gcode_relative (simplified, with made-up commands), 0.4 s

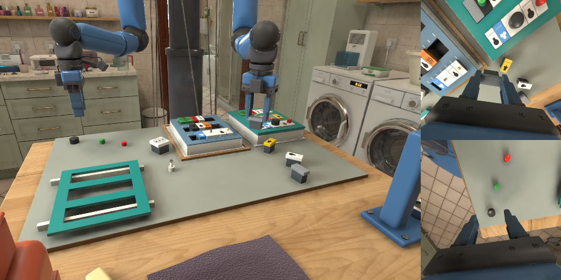R 325 -353 123, 0 0 -100, 98 20 0, 58. L 435 183 127, 0 0 -100, 58 81 0, 43. Base. Camera 1164 -69 386, -90 14 -41, 14 99 2

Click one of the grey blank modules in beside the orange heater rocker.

T2 G91 G1 X-74.0 Y-80.4 Z-2.4 A-0.1 B0.1 C-29.8 S30.7
